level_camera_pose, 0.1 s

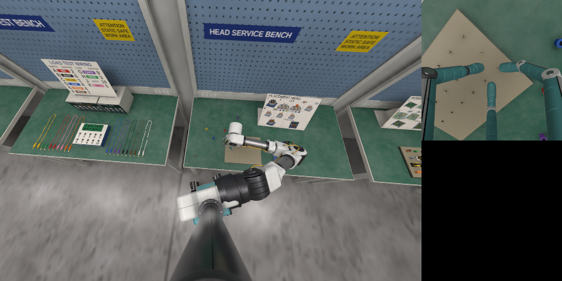R 146 1074 375, 0 100 0, -16 0 99, 28, tips 0 -21 199, 18 10 200, -18 10 199. Base. Camera 1179, 0 93 36, 100 1 0
R537768344500600500484500599028t500500500i500500500m500500500 B500500500

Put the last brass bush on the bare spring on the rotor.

R519771342500600501481499598028t500501500
